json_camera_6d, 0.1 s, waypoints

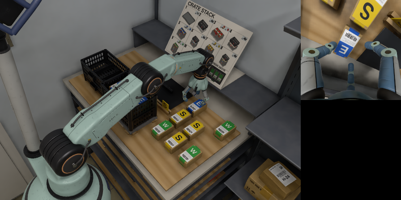R 229 -9 1405, -1 70 72, -63 -56 54, 78, tips 0 -47 147, 41 24 147, -40 23 146. Base. Camera 1091, 0 -70 -71
{"arm": {"position": [0.229, -0.009, 1.405], "rotation": [-0.778, 0.444, -0.444, -0.628, -0.563, 0.538], "gripper": 0.078, "thumb": [0.000, -0.047, 0.147], "index": [0.041, 0.024, 0.147], "middle": [-0.040, 0.023, 0.146]}, "base": [0.000, 0.000, 0.000]}

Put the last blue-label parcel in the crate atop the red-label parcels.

{"arm": {"position": [0.233, -0.003, 1.412], "rotation": [-0.779, 0.450, -0.437, -0.627, -0.560, 0.542], "gripper": 0.077, "thumb": [0.000, -0.047, 0.147], "index": [0.041, 0.024, 0.147], "middle": [-0.040, 0.024, 0.146]}, "base": [0.000, -0.001, 0.000]}
